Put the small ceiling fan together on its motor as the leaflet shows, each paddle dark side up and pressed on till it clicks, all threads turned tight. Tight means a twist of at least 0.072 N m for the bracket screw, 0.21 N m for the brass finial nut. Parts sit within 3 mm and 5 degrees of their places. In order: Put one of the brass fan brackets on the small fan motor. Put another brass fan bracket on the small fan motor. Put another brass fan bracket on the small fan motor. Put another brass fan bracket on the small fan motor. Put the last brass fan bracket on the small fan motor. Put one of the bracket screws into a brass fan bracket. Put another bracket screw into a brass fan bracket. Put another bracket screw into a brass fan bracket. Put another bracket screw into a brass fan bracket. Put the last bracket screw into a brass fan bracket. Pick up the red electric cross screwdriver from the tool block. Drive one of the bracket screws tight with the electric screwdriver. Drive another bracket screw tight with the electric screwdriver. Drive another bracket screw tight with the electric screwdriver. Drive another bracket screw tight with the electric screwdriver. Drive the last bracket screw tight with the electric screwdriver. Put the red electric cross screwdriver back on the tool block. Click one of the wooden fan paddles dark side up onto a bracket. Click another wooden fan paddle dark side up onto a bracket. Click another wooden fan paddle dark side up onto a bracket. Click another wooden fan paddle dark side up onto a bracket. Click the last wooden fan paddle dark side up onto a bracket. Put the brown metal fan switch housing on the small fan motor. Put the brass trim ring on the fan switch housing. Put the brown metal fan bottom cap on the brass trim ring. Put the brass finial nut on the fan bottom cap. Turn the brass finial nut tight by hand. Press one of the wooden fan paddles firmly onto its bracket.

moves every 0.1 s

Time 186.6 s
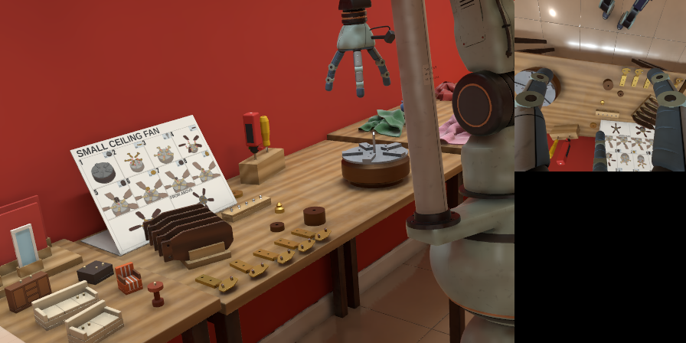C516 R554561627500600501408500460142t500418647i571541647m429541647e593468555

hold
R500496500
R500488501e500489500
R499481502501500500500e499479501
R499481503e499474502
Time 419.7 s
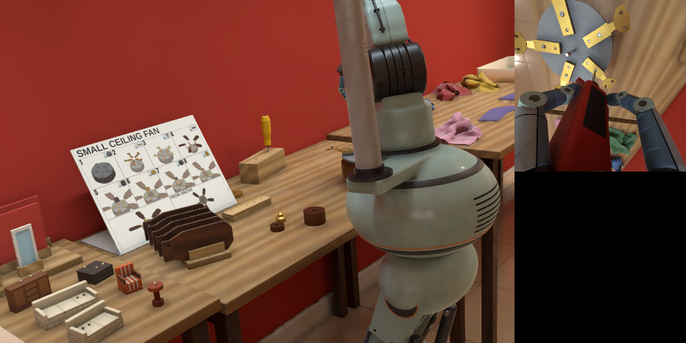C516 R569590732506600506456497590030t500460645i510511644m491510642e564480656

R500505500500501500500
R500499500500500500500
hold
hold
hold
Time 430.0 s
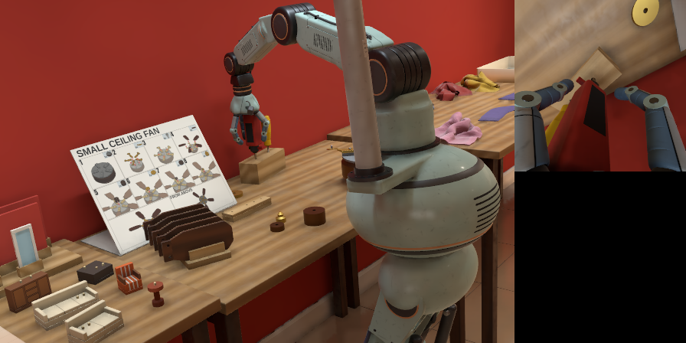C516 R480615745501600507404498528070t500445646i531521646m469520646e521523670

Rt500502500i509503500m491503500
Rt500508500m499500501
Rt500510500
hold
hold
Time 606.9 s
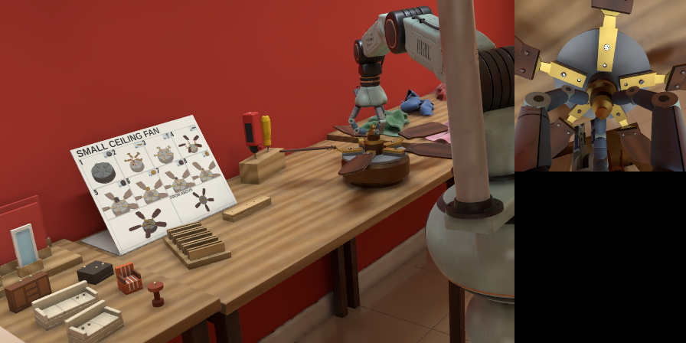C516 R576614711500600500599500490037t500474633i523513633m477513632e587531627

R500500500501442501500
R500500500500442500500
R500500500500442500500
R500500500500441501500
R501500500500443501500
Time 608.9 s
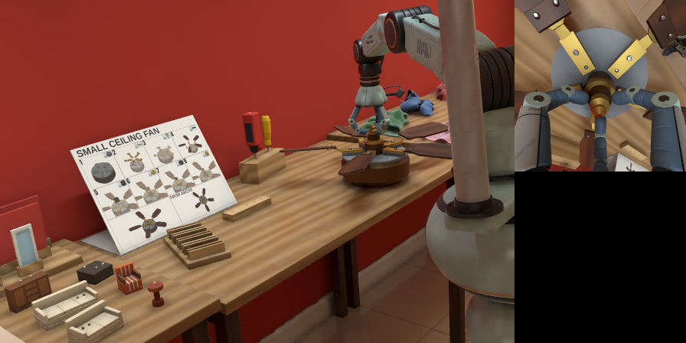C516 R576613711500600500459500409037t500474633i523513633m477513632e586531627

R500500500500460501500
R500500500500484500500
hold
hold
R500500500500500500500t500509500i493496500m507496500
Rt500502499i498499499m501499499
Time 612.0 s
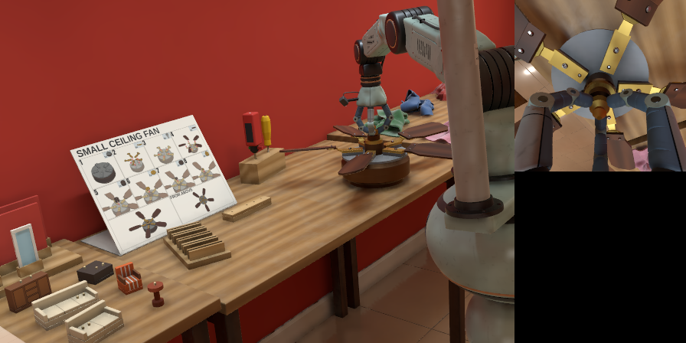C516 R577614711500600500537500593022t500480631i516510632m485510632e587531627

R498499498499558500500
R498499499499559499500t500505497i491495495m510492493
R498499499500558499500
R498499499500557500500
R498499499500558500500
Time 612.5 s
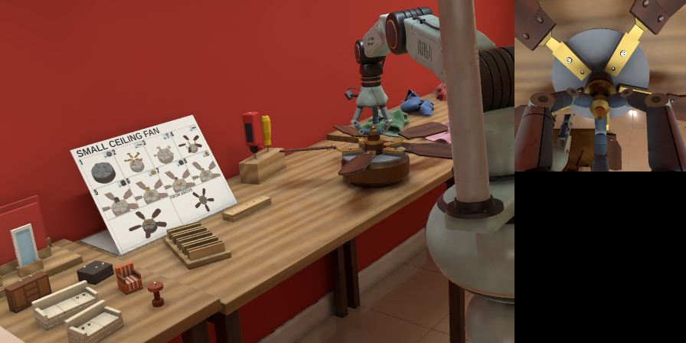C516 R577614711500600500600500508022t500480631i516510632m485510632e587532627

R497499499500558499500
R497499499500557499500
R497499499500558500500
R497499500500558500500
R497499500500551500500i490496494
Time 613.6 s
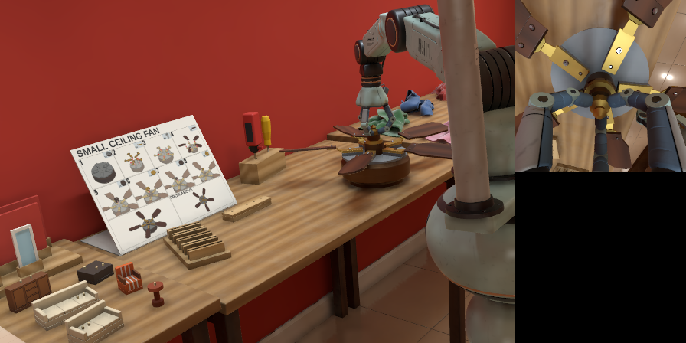C516 R577614711500600500540500408022t500480632i516510632m485510632e587531627

hold
hold
R500500500
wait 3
Rt500505497i492497496m508494493
Rt500502499i497499499m504497498
Rt500499500i501500500m499500500
Rt500497500i502501500m498501500
Rt500495500i504502500m496502500
Rt500494500i505503500m494503500
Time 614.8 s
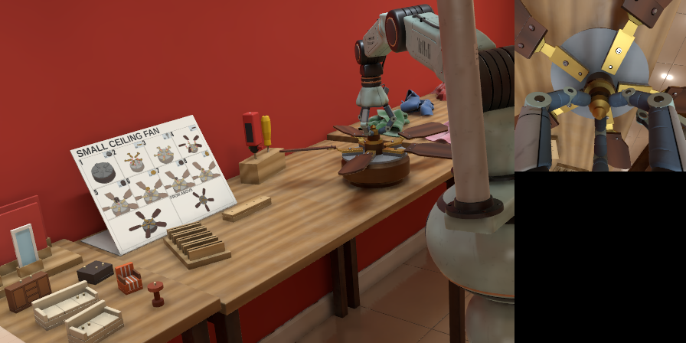C516 R577614711500600500540500408029t500476632i519511632m482511632e587531627

Rt500497500i505503500m494503500
Ri503501500m496502500
Rt500501501
hold
R500500500500499500500
R499500500500480500500
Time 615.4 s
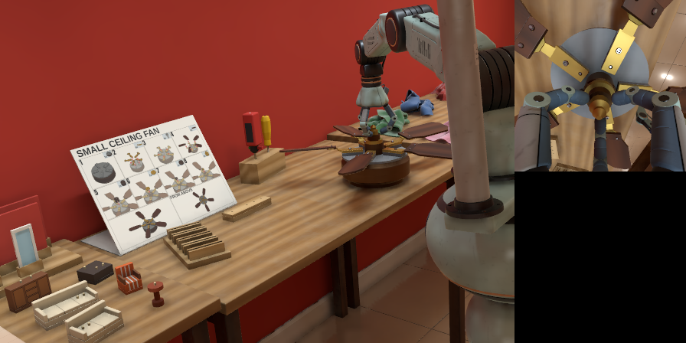C516 R577614711500600500540500408037t500474633i523513632m477514632e587531627

R498499500500456500500i500500501
R498499501500445500500
R499499501501443500500
R500500500501442500500
R500500500500442500500
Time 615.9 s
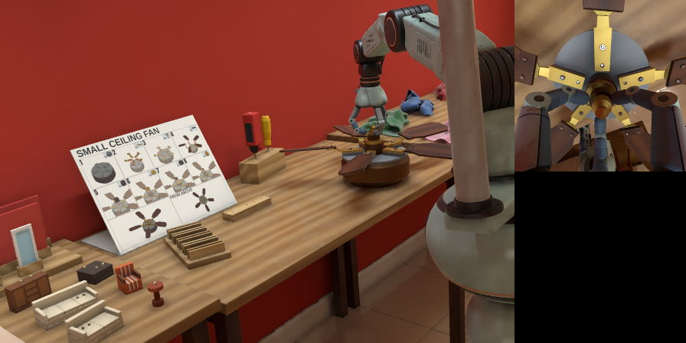C516 R576614711500600501598500482037t500474633i523513633m477513632e586530627

R500500500500442500500
R500500500500443500500
R500500500500443500500
R500500500500443501500
R500500500500443501500
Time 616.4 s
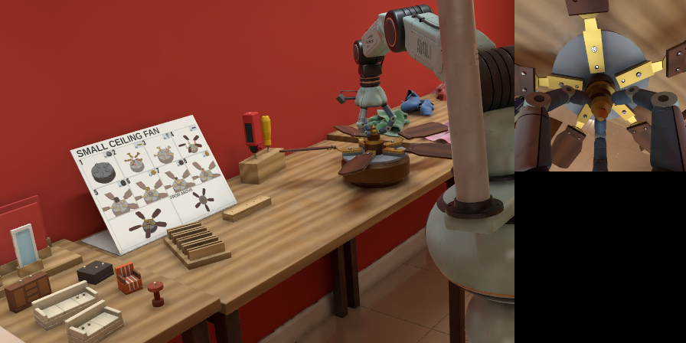C516 R576614711500600501561500579037t500474633i523513633m477513632e587531627

R501500500500442500500
R500500500500442500500
R500500500500443500500
R500500501500442500500
R500500501500442500500
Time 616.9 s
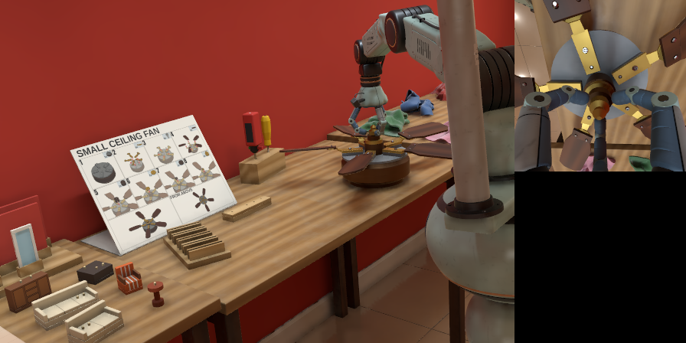C516 R576614711500600500457500590037t500474633i523513633m477513632e587531627

R500500500500443501500
R500500500500441501500
R500500500501442500500
R500500500501442500500
R500500500500443500500
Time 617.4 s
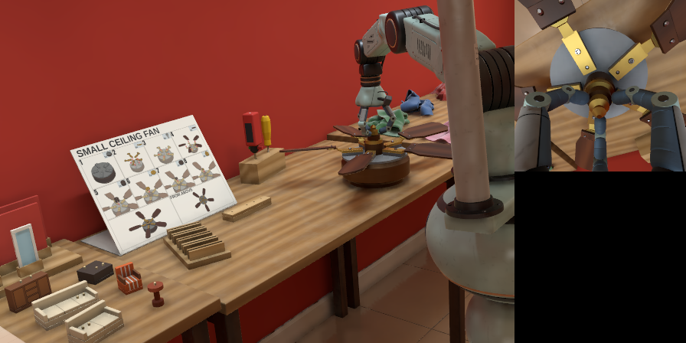C516 R576614711499600500400499504037t500474633i523513633m477513632e587531627

R500500500500442500500
R500501500500442500500
R500500500500443500500
R500500500500442500500
R500500500500443501500
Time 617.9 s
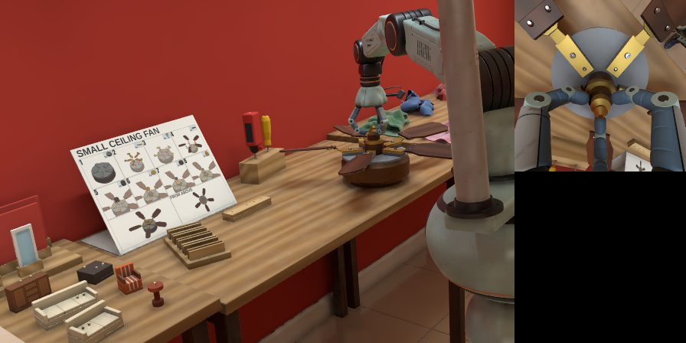C516 R576614711500600499451500413037t500474633i523513633m477513632e587533627

R500500500500462501500
R500500501501485500500
hold
R500500500500500500500
hold
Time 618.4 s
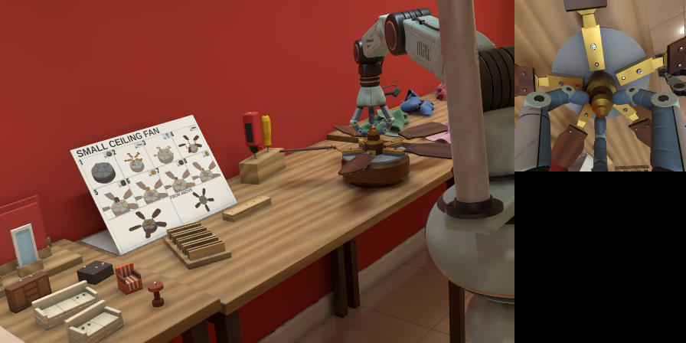C516 R576614712500600500484500401037t500474633i523513633m477513632e587533627

Rt500503500i496498500m503498501
Rt500505500i495497499m506497500
Rt500503498i496498497m504498498
Rt500504500i495497500m505497500
Ri500500501m504497500
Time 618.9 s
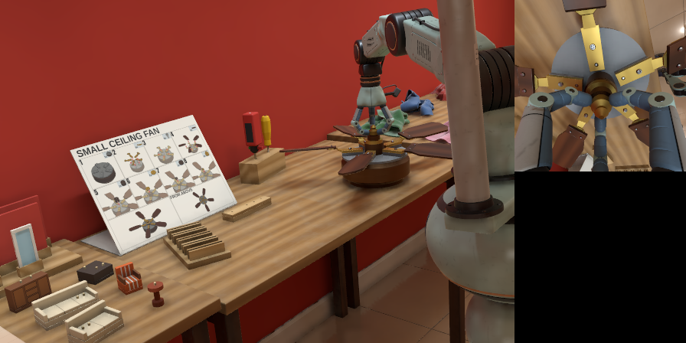C516 R576614711500600500483500401027t500479632i519511632m482511632e587533627

Ri501500501m503498501
Rm499500500
R500500500t500501498i494497496m503498497
Rt500503497i491495495m506497496
Rm507496496
R500499500500502500500t500504498i492495496m507496496
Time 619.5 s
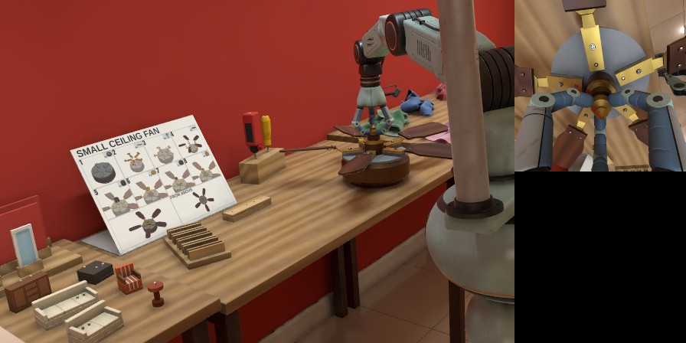C516 R576614711500600500483500401023t500481631i518510632m484509632e587533627

R500499500500520500500
R500499500500542500500i491496495
R500499500500555499500t500504498m507497496
R500499500499557499500t500505497i489495494m508496495
R500499500499558500500t500506496i489495493m509495494
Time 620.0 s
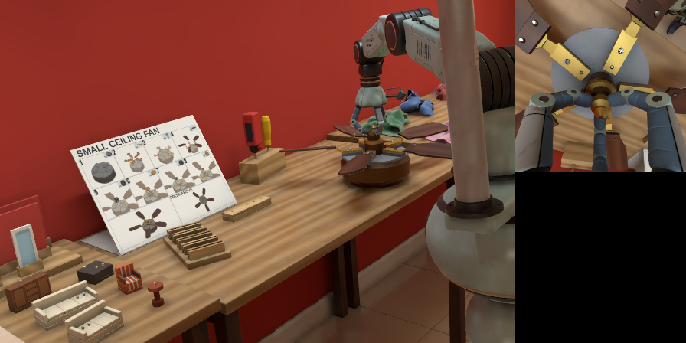C516 R577614712500600499420500440022t500481632i518510632m485508632e587533627

R500499500500558500500
R499499500500559500500
R499499499500558500500
R499499499500558499500
R499499500499558499500
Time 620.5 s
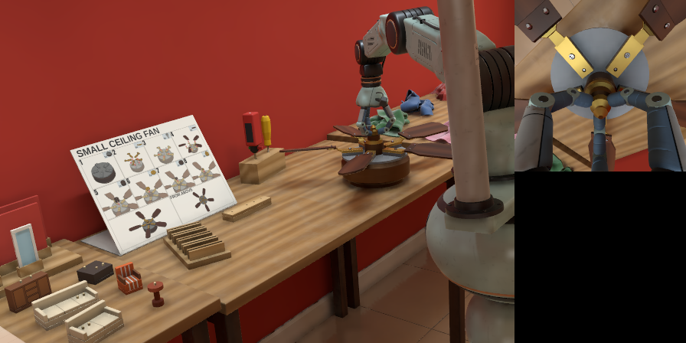C516 R577614712500600500410500543022t500480632i517509632m484508632e587532627

R498499500499559500500
R498499500500558500500
R498499500500557500500
R498499500500557500500
R498499500500558500500i490496494m510497495
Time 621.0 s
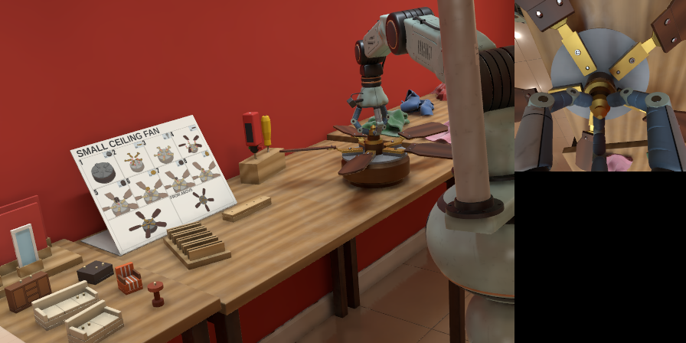C516 R577614711500600500496500600022t500480632i517509632m484507632e587532627

R498499500500559500500
R498499500500558500500
R498499501500558499500
R498499501499557499500
R498499501500557500500
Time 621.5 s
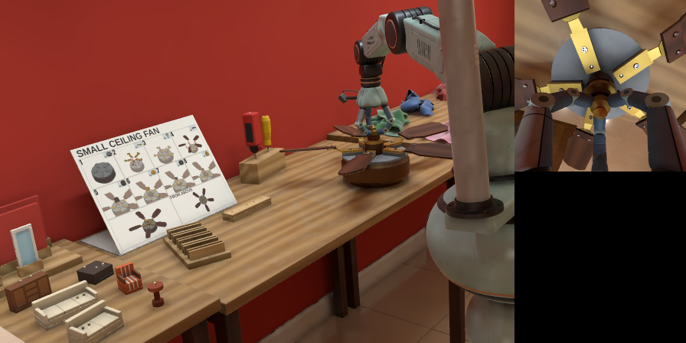C516 R577614711500600500588500548022t500481631i516510632m483508632e587532627

R498499501500558500500
R499499501500559500500
R499499501500558499500i491494494m511495493
R499499501500558499500
R499499501500558500500
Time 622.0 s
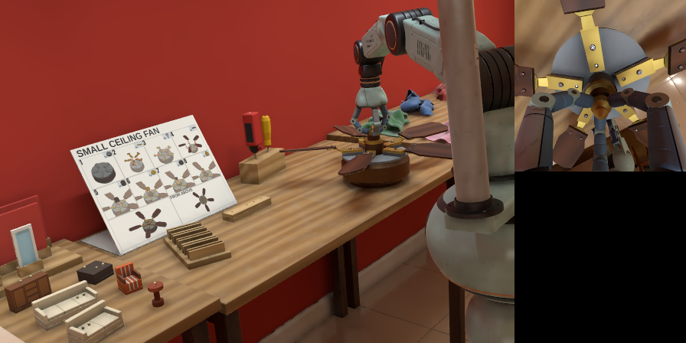C516 R576614711500600500583500444022t500481631i517510632m484509633e587532627

R500499501500557500500
R500499501500537499500
R500499501500515499500
hold
hold
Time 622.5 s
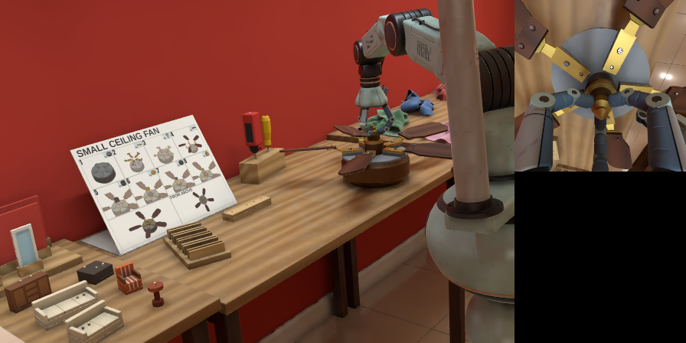C516 R576614711500600500539500408022t500482631i517510632m484509632e587533627

Rt500504498i491495494m509495494
Rt500502499i496498498m504498498
Rt500499500i501500500m499500500
R500499500t500497500i502501500m498501500
Rt500495500i504502500m496502500
R500500500t500493500i505503499m494503499
Rt500496501
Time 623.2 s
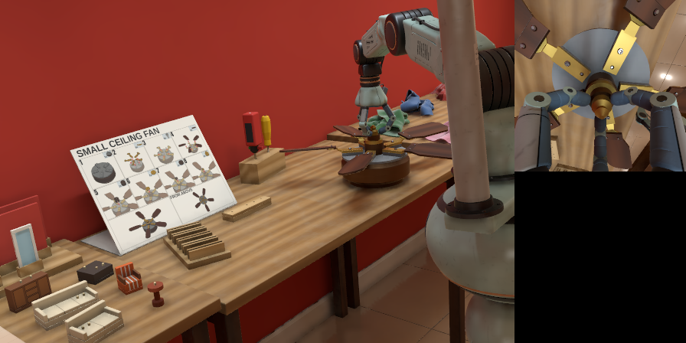C516 R576614712501600500540500408034t500475631i522513632m479512632e587533627

Rt500498501i502501500m497502500
R500500500500498500500
R500500500500480501500
R500500500500458501500
R500500500500446501500
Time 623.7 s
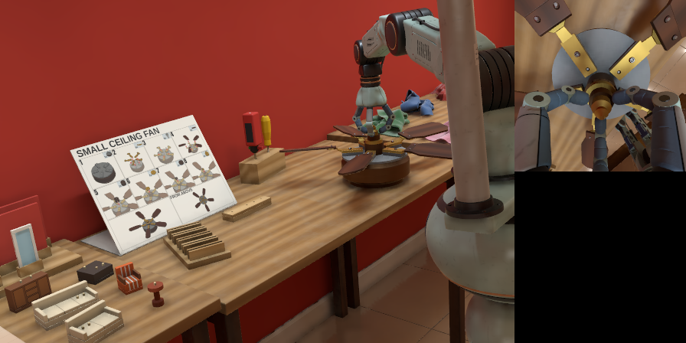C516 R576614711500600500574500433037t500474632i523513633m477513632e587533627

R500500500500442500500
R500500500500442500500
R500500500500442501500
R500500500500442501500
R500500500500443501500
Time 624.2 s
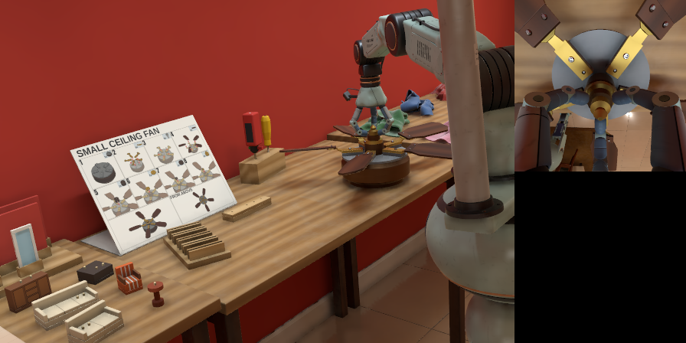C516 R576614711500600500593500536037t500474632i523513633m477513632e587533627

R500500500500442501500
R501500500500442500500
R500500500500442500500
R500500500500442501500
R500500500500442501500
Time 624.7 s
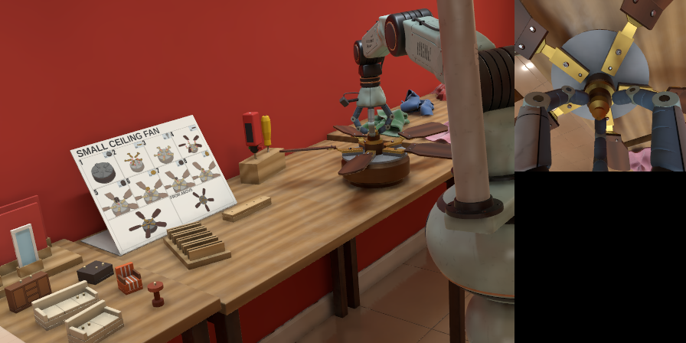C516 R577614711500600500511500599037t500474632i523513633m477513632e587533627

R500499500500442500500
R500500500500442500500
R500500500500441500500
R500500500500442500500
R500500500500442501500
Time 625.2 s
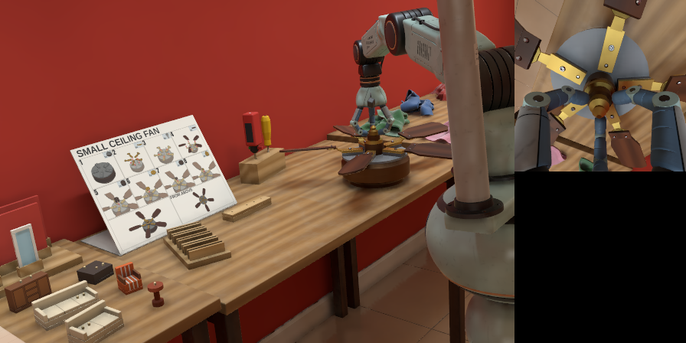C516 R576614712501600500416500555037t500474632i523513633m477513632e587532627

R500500500500442501500
R501500500500442500500
R500500500500442500500
R500500500500442500500
R500500500500442500500
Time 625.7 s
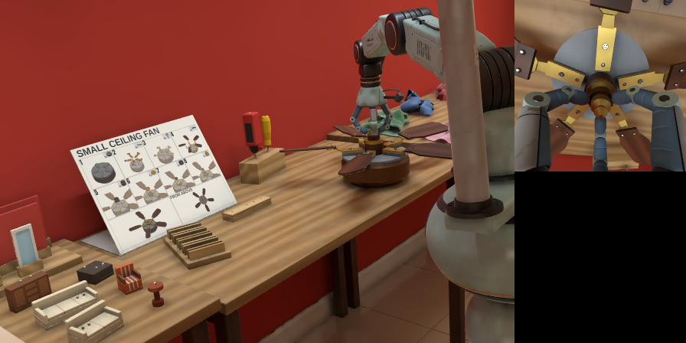C516 R577614712500600500413500450037t500474632i523513633m477513632e587532627

R500500500500443501500
R500500500500442501500
R500500500501443501500
R500500500501461500500
R500500500500485500500
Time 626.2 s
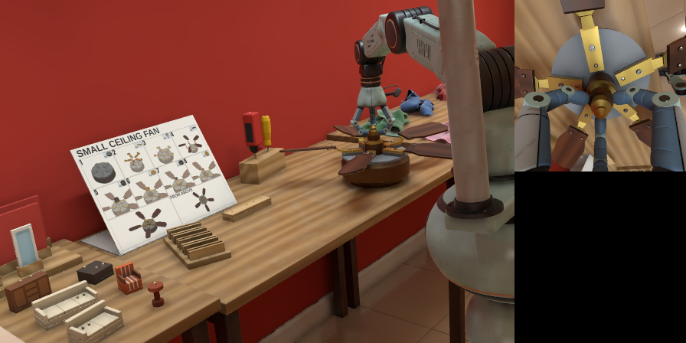C516 R577614711500600500484500401037t500474632i523513633m477513632e587532627

hold
hold
Rt500504500i497498500m503498500
Rt500513500i490494500m510494500
Ri490494500m510494500
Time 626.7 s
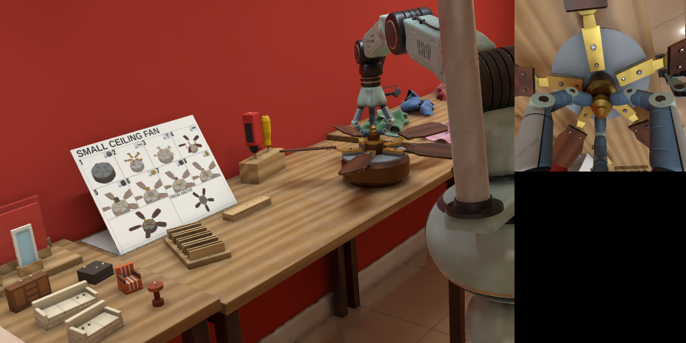C516 R577614712500600500484500401024t500482633i519511633m482511633e587532627

Rt500504500i494497500m505497500
Rt500503495i492495493m507496493
Rt500509491i483490485m516491486
Ri484491486
Ri485492488m515492489
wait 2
Ri485491488
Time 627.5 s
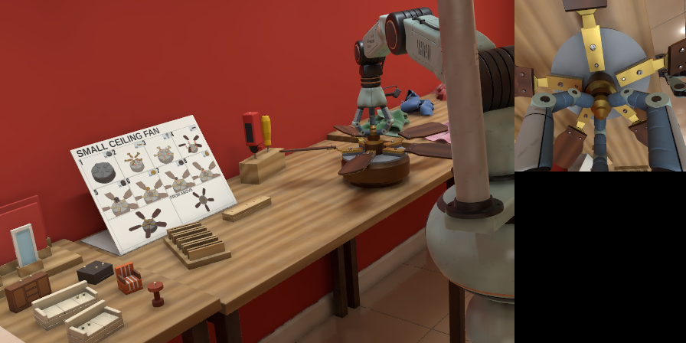C516 R577614711500600500484500401022t500482631i517510632m483509632e587532627

R500499500500502500500
R500499500500517500500
R500499500500537500500
R500499500500548499500t500510493i483491487m515491488
R500499500499550499500t500512492i481490485m517490486
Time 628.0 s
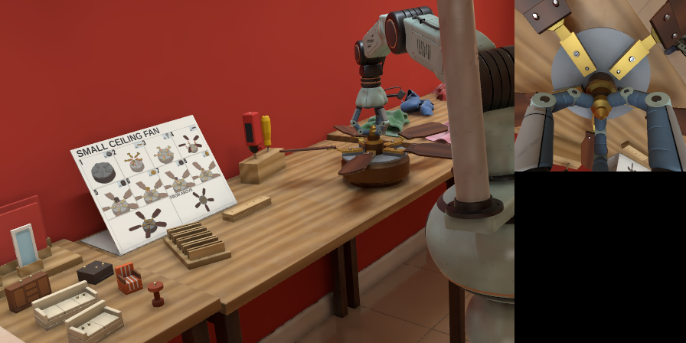C516 R577614712500600501441500419022t500482631i518509632m484509632e587532627

R500499500499551500500t500514490i479489482m519489484
R500499500500551500500i478489481m519488483
R500499500500551500500t500515490
R499499500499550500500
R499499500499551500500
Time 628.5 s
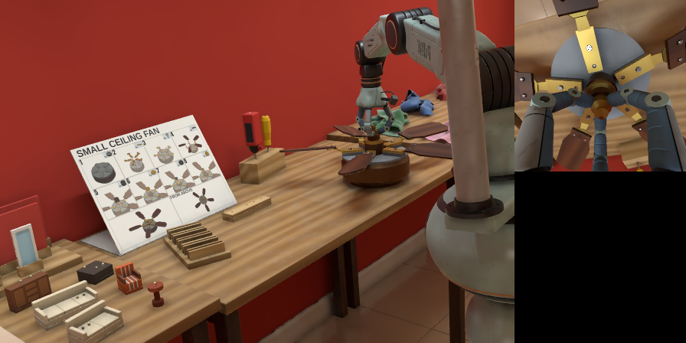C516 R577614712500600500400500502022t500482631i518509632m484509632e587533627

R499499500500551500500
R499499500500550500500
R499499501499551500500
R499499501499551500500
R499499501500550500500
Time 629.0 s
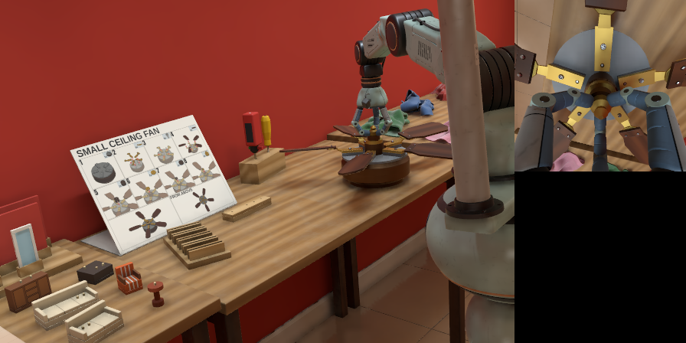C516 R577614711500600499445501584022t500482632i518509632m484509631e587533627

R498499501500539500500
R498499501500527501500
R498499502500520501500
R499499502500518500500
R499499502500518500500
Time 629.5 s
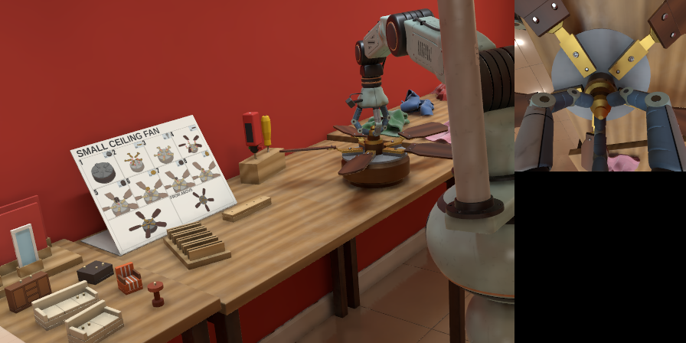C516 R577614711500600499496501600022t500481632i517508632m484509631e587533627

R498499502501518500500
R498499502501517500500
R499499502500518500500
R499499502500518500500
R499499502500518500500
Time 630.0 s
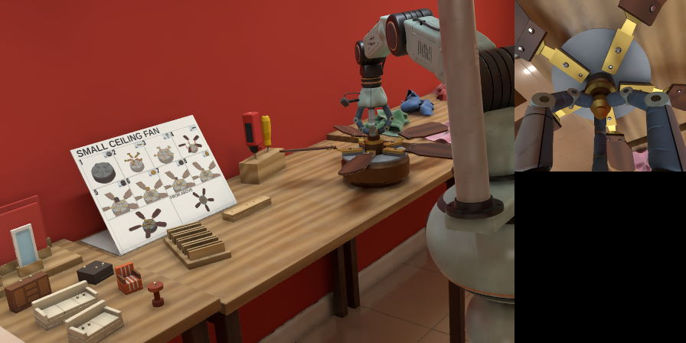C516 R577614711500600499526501597022t500481632i517508632m484509631e587533627

R499499502501518500500
R499499502501518500500
R499499502500518500500t500516489m518487484
R499499502500518500500
R499499502501514500500
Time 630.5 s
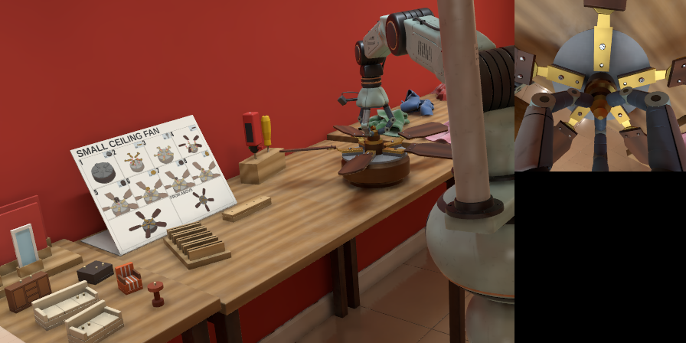C516 R577614711500600499559501581022t500481632i518508632m484509631e587533627

R499499502501510500500
R499498502500507500500
R499498502500506500500
R499499502500506500500
R499499502500506500500
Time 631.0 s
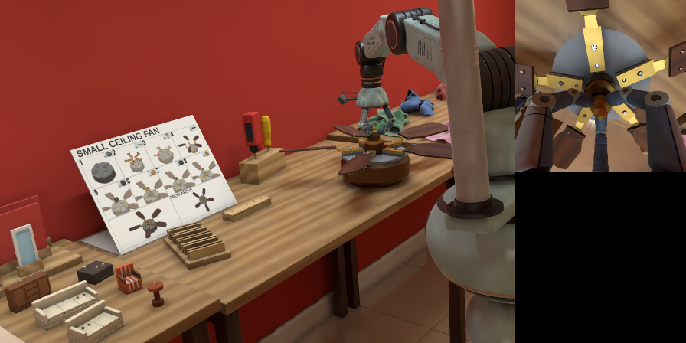C516 R577614711499600500570501572022t500481632i518507632m485510631e587532627

R499498502501506500500t500516488i477492481m517485484
R499498502501507500500
R500498502500507500500
R500498502500506500500
R500498502500506500500i477494482m517483484
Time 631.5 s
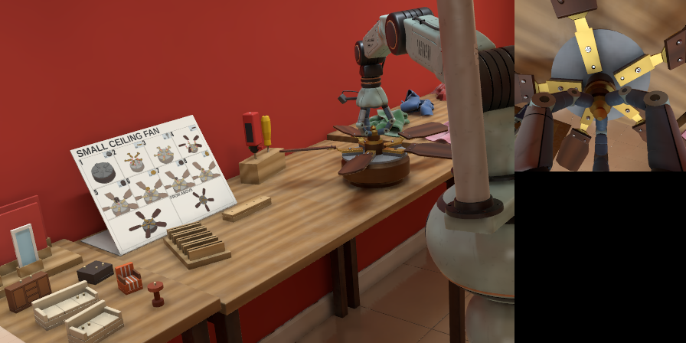C516 R577615711499600500578501563022t500481632i517506632m485511632e587532627

R500498501500506500500
R500498501500510500500
R500498501500515500500i477495482m516482483
R500498501500514500500
R500498501501509500500
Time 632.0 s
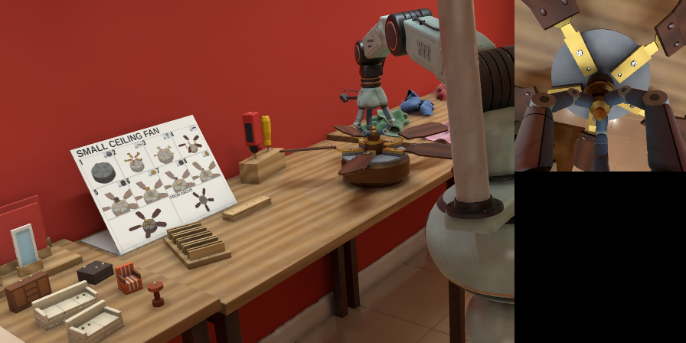C516 R577615711499600499589501546022t500481632i518504632m485512632e587533627

R500498501501507500500i476497483m516480483
R500498501500507500500
R500498500500507500500
R500498500500507500500i476499483m516479483
R500499500500507500500
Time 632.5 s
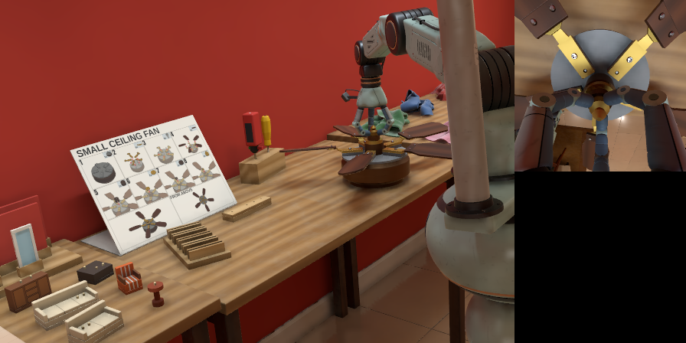C516 R577614712500600500593500536021t500481632i517504632m484512632e587533627

R500500500500499500500i476500483m515478482
hold
hold
Ri476501483m517478481
hold
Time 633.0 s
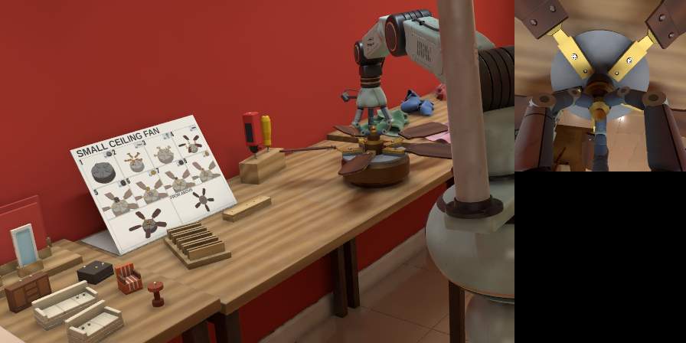C516 R577615712500600500593500537021t500482632i516505631m483511632e587533627

Rt500514490i480497485m515480484
Rt500506496i491499495m508492495
Rt500499500i501500500m500501500
Rt500497500i502501500m498502500
Rt500495500i504503500m496502500
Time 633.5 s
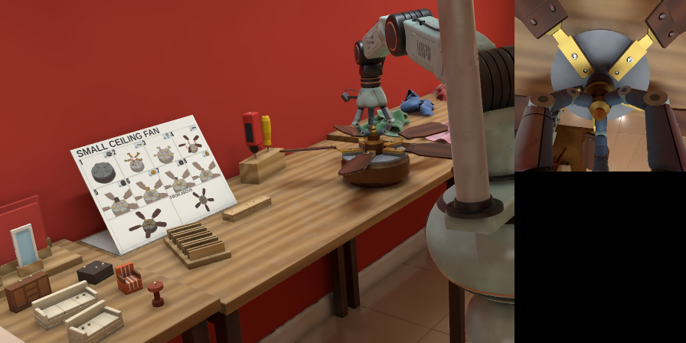C516 R577615712500600500593500537025t500479632i518505632m482512632e587533627

Rt500493500i507506500m493503500
Ri506507500
Rt500497500i503505501m498501500
R500500500500499500500i500503501
R500499499500482500500m501499500
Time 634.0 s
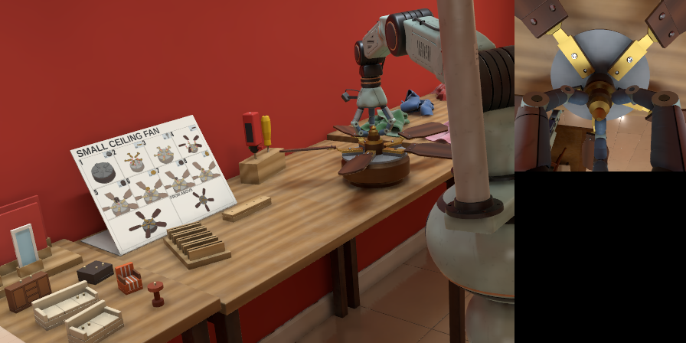C516 R577615712500600500592500540038t500473632i523512632m477514632e587533627

R500499499500461500500
R500499500500450500500
R500500500500448501500
R500500500500447501500
R500499500500447500500
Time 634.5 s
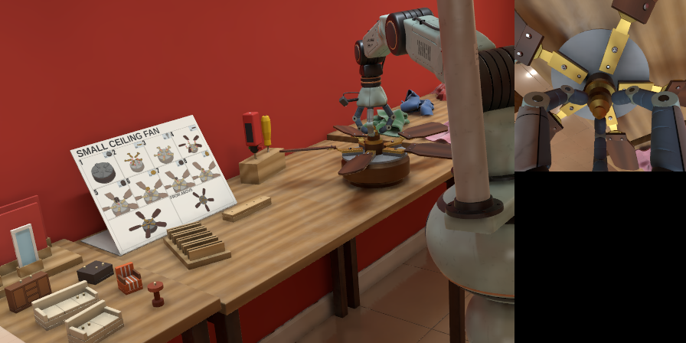C516 R577614711500600500521500598037t500473632i523513633m477513632e587532627

R500499499500447500500
R500499499500447501500
R500499500500448501500
R500500500500449500500
R500500500500465500500
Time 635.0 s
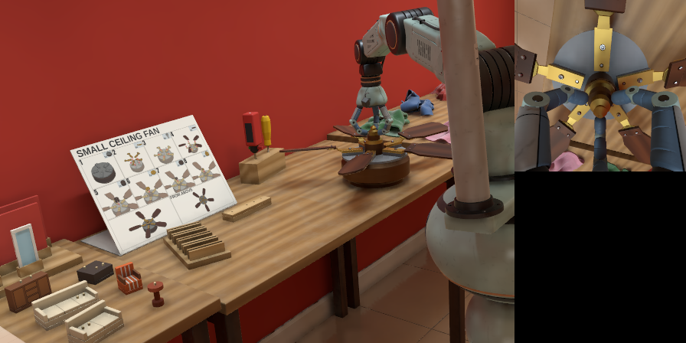C516 R577614711500600500432500574037t500473632i523513633m477513632e587532627

R500500500500486500500
hold
hold
Rt500503500i497499500m503498500
Rt500512500i490494500m510494500
Ri490494500m510494500
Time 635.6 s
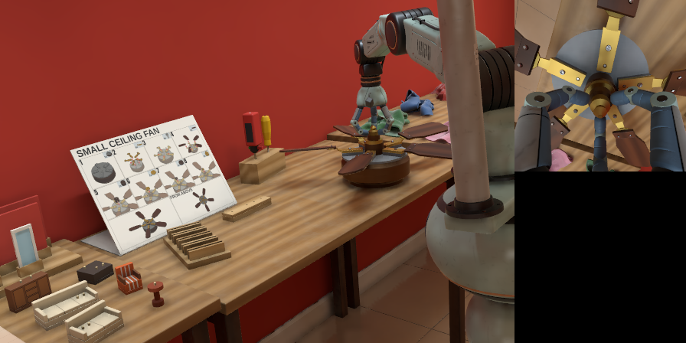C516 R577614711500600499428500570030t500477632i520511633m480512633e587532627

Rt500510500i491495500m509495500
Rt500499498i497498497m503498497
Rt500506494i487493489m512493490
Rt500513488i479488480m520488481
Rt500516488i477487479m523488480
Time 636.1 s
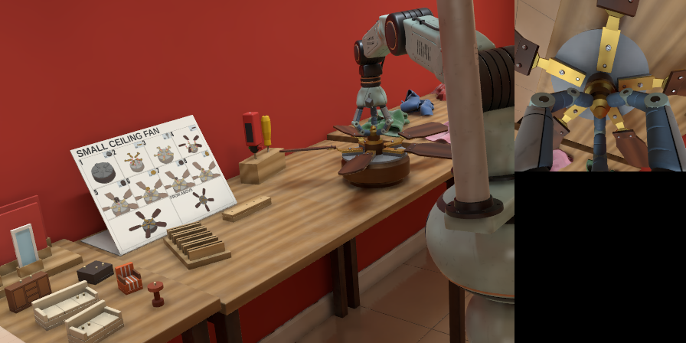C516 R577614711500600499428501570022t500481632i516509632m484509632e587532627

Rm522488482
Rt500515490i478487481
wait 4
R500496499
hold
hold
